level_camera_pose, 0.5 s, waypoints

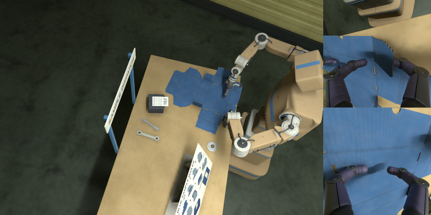R 576 1708 974, -16 92 -36, -37 -40 -84, 39, tips 0 -28 130, 0 28 130. L 564 1690 770, 17 91 39, -36 42 -83, 41, tips 0 29 131, 0 -28 131. Base. Camera 2525, 5 89 45, 100 -6 0
R644927494484592464463460416039t500500500i500500500 L641923443517591539464542417041t500500500i500500500 B500500500

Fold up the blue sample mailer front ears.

R644929494483590460464457417046t500493502 L646913454527572563472569433040t500499500i500500499 B500501500
